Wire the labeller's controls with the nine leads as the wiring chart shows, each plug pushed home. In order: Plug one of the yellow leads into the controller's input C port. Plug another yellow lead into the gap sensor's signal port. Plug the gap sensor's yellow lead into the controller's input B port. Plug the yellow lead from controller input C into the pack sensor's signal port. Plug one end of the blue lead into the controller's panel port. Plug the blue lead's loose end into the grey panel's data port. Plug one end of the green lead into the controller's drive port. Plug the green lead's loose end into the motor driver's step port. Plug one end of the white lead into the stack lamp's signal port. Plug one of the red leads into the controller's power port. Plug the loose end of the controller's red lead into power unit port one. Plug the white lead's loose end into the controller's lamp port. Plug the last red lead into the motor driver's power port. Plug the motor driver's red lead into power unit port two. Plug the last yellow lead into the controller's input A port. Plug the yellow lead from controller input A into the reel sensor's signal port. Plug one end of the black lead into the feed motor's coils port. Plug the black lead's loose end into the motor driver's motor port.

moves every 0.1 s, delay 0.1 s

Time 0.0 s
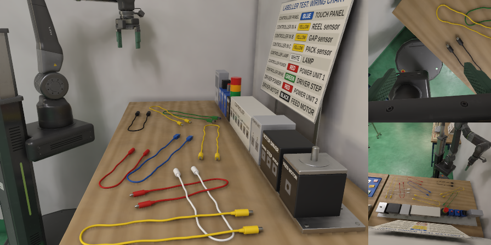C518 R431523607500600500581500441110e350450565

hold
B500498497
B499494489
B498489479
B497483468
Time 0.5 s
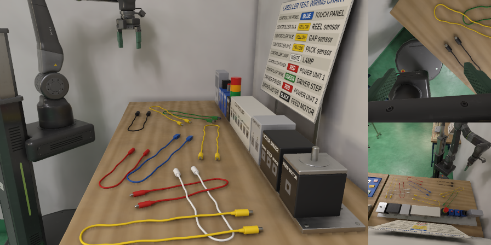C518 R433523604500600500579500439110e351450564

B496477457
B495472447
B494468440
B493465433
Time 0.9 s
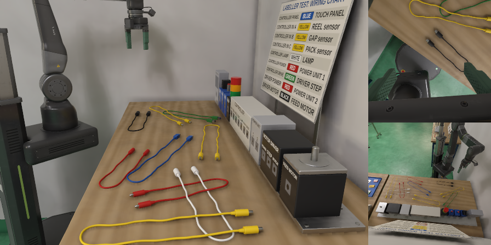C518 R446523584500600500570500429110e359450556

B492462427
B492460422
B492458420
B491458419
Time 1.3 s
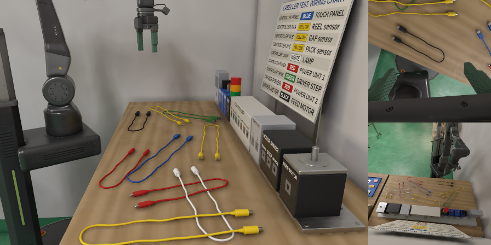C518 R461523548500600500553500415110e369450540

B491458419
B491459420
B492460424
B493463429
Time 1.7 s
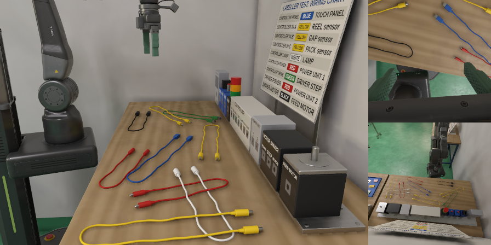C518 R468523506500600500532500405110e377450521

B493466436
B494470443
B495475452
B497480461
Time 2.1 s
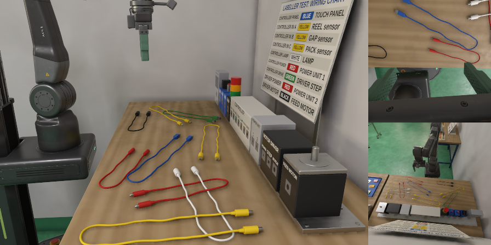C518 R466523473500600500514500401110e379450503

B498485472
B499491483
hold
hold
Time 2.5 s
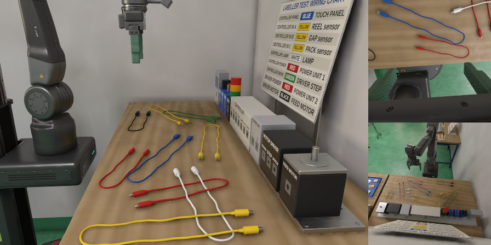C518 R464523460500600500506500400110e379450495

hold
R500500500
hold
hold
R500501501500501500460
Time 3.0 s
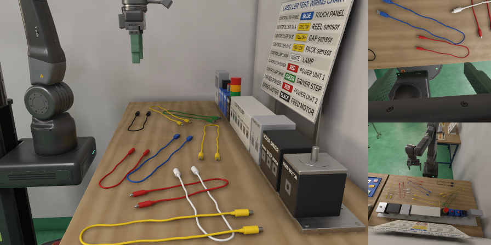C518 R464523461500600500507500400110e379450495

R503505501500504499460
R508510501500508498460
R516520502500516497500
R523529503499523496460
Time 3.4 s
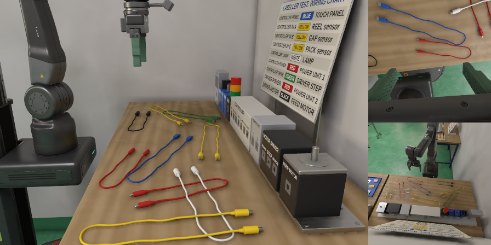C518 R466526461502600500498500400095e381450495

R529538504499530494460
R533543505498535493460
R534545504497537493500
R534546503495537493500
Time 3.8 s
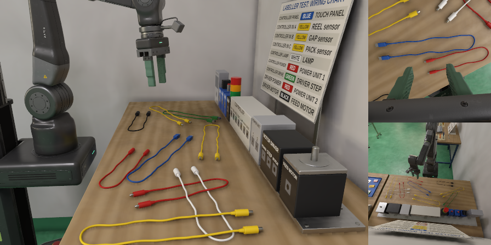C518 R477540462508600496460500409053e391450493

R534546503494537494500
R534546503494537495500
R532545503494536495500
R531544503494535496500
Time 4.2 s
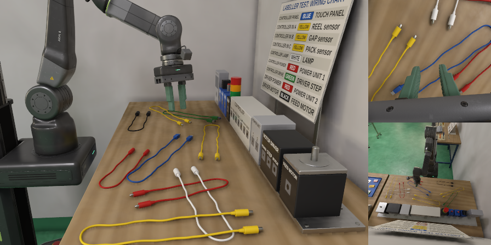C518 R493562464510598482414499449030e410454493

R529541503493534497500
R526538503493532498500
R521532503494527498500
R517526502496521499500
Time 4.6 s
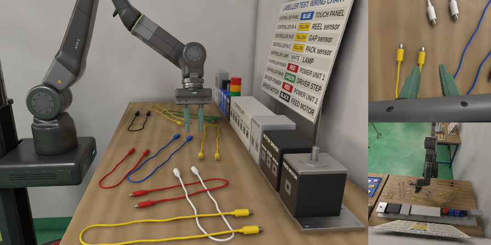C518 R504578465502596471401499489030e433463496

R511518501497515499500
R507511500498509499500
R502504500499504500500
hold
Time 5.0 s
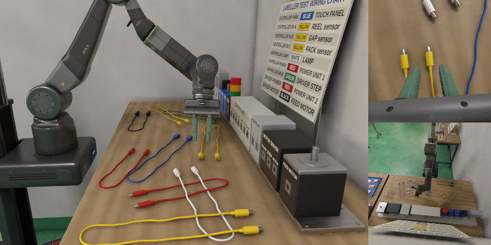C518 R510587466495594466401500514030e445470498

hold
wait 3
R499498500
hold
hold
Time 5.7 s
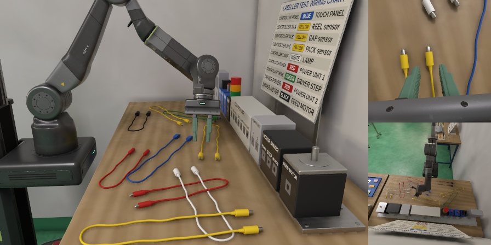C518 R510586466495594466401500514030e445471498

hold
R498507498
R498514495500499500500
R497521492500498500500
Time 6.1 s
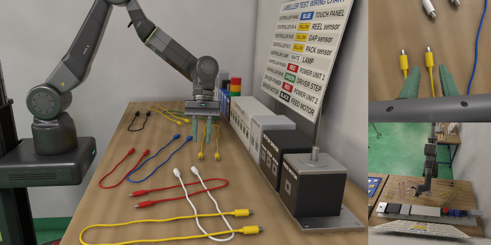C518 R510588465495594466401500514030e446471498

R497523491
R498519493
R499511496
R499505499
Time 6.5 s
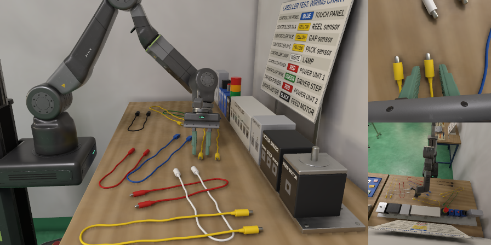C518 R509596462495594466401500512030e450475496

hold
R499499500
R499499500500499500470
hold
hold
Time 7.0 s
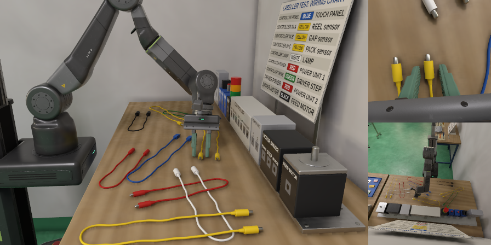C518 R509598462495594466401500512030e451475496

hold
hold
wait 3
R499496500
R499491500
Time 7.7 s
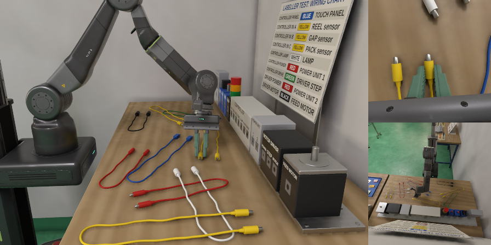C518 R509598462496594466401500512013e451475496

R500484502500496499500
R502478505500491500500
R504472509500484500500
R506469512501477500500
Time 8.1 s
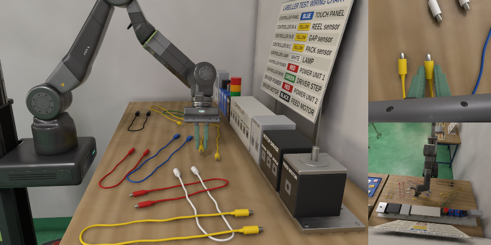C518 R510590463499594466400500503013e447472496

R508469517501470500500
R510473521501465500500
R512479525501463500500
R513485529500462500500
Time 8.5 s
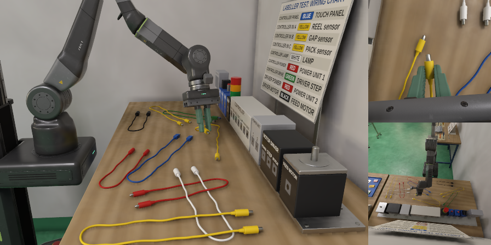C518 R514578471514594470409500458013e437465498

R514492533500462500500
R515496536501462500500
R515498536501462501500
R515499537501463501500
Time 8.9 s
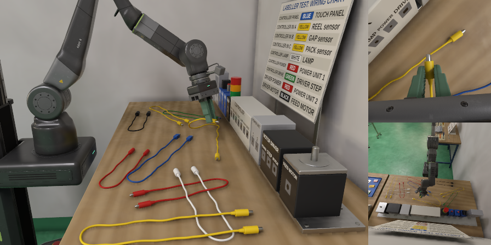C518 R520575485527595482446500416013e432463501

R515500535500465500500
R515502532500468500500
R516507525500474500500
R517512518501481500500
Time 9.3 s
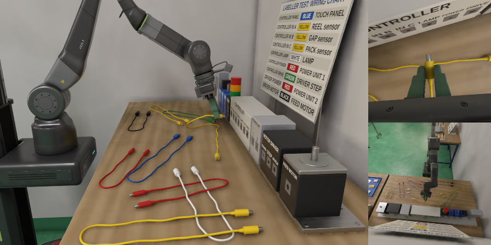C518 R526576498531595495487500401013e434464504

R516516511501489500500
R514515505
R509510501500499500500
R505505500
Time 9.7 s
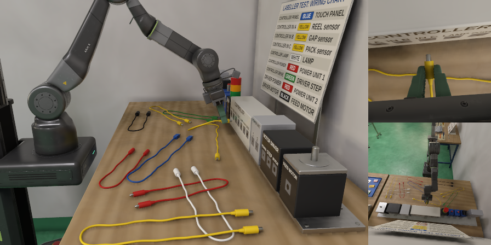C518 R534583504531595502505500400013e442469506

hold
hold
hold
R502500499
R506500499
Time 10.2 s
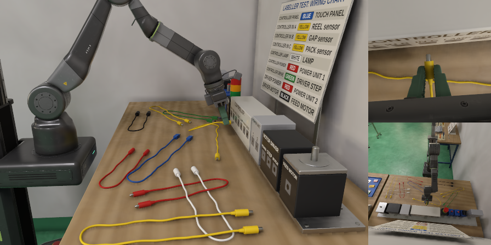C518 R535584504531595502506500400013e444470506

R508500500
R509499500
R508499500
R508499500
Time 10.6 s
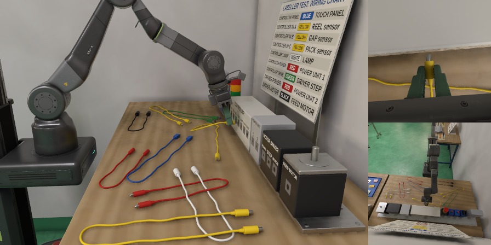C518 R539584504531595502506500400013e446472506

R508499500
R510499500
R510499500
R511499500
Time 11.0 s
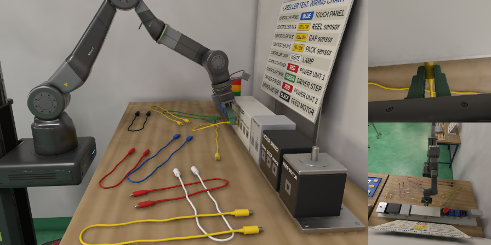C518 R541584504530595502506500400013e448474506

hold
hold
R502499500
R498499500
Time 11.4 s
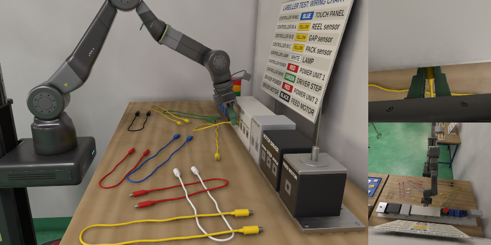C518 R542584504530595502506500400013e449475506

R497499500
hold
hold
R498499500500500500512
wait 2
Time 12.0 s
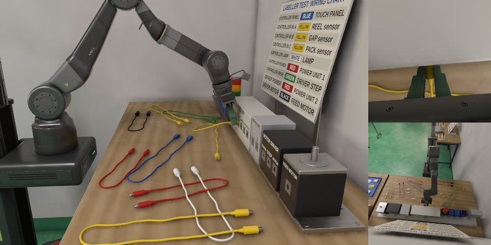C518 R542584504531595502506500400013e448474506

hold
hold
hold
R499496499
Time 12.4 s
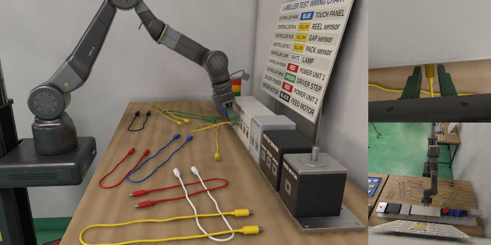C518 R541584504531595502506500400025e448474506

R498492499
R495486500500501500500
R489481502500502500500
R481480507500506500500
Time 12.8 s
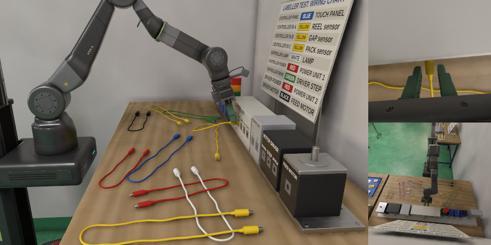C518 R541581504531595502505500400025e446472506

R472482513500512500500
R465491522500517499505
R462500531500522499500
R463508540500525500500
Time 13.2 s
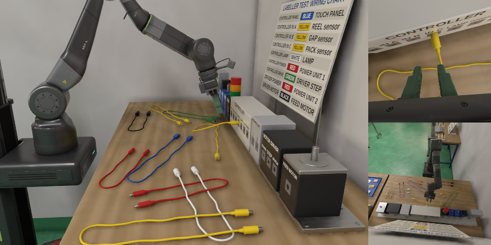C518 R528575511532595496485500401025e436465509

R466511548500527500500
R469513552500527499500
R470513553500527499500
R471513552500527500500
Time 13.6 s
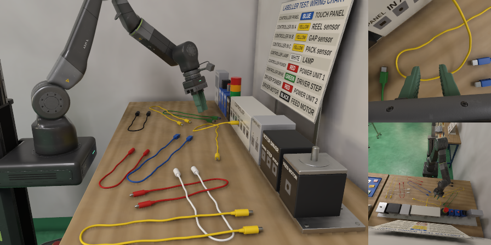C518 R514579531529594483449500414030e430464520

R471512550500526500500
R473511545500523500500
R476509537500519500500
R482506526500515500500
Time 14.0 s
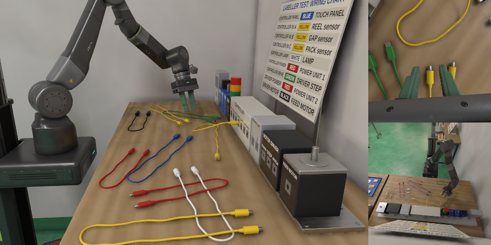C518 R502585552521594473422500437030e429468533

R488503516500510500500
R493502507501505500500
hold
hold
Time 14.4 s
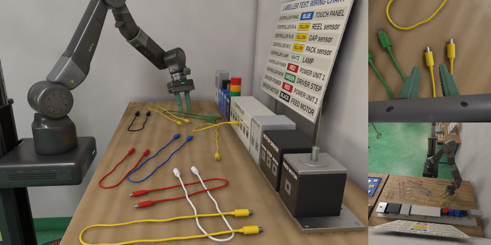C518 R497586558518594471415500448030e428471539

R499499499
hold
R500503498500499500500
R502509496500497500500
R503516494500495500500
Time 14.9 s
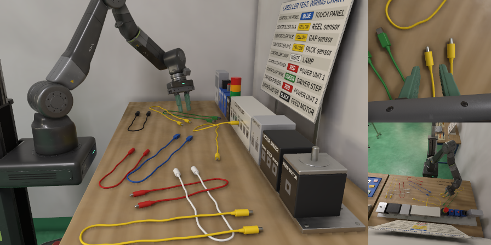C518 R498587558518594471415500447030e428471539

R504522492500495500500
R503522492500496500500
R502515494
R501507496
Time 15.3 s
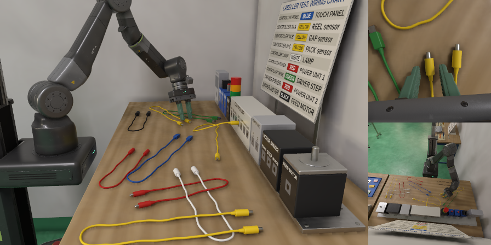C518 R499595555519594472419499442030e432474541

hold
hold
R499499500500500499470
hold
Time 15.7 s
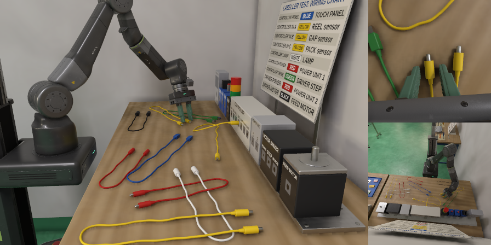C518 R500597554520594472419500442030e433475541

R499499499
hold
hold
hold
